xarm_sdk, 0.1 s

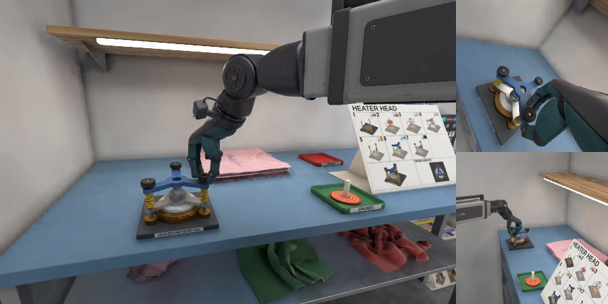R 511 389 117, -2 0 -100, 87 49 -2, 33, tips 15 23 122, 24 72 123, 7 71 123, -8 31 79, -18 32 70. Base. Camera 68 422 291, 95 -18 -26, -18 -98 2
arm.set_servo_cartesian([511.0, 389.2, 116.6, -179.1, -0.6, 119.7])
arm.set_gripper_position(302)
arm.move_thumb(14.7, 23.4, 121.5)
arm.move_index(24.1, 71.6, 122.8)
arm.move_middle(6.6, 71.3, 122.6)
arm.move_ring(-8.4, 30.9, 78.7)
arm.move_little(-17.7, 31.8, 70.1)
base.move(0.0, 0.0, 0.0)

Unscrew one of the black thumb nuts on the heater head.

arm.set_servo_cartesian([512.4, 390.0, 117.4, -179.8, 0.2, 92.2])
arm.move_thumb(14.6, 23.5, 121.5)
arm.move_index(24.1, 71.5, 122.8)
arm.move_middle(6.6, 71.3, 122.7)
arm.move_ring(-8.4, 30.8, 78.2)
arm.move_little(-17.4, 31.4, 70.0)
base.move(0.1, 0.0, 0.0)
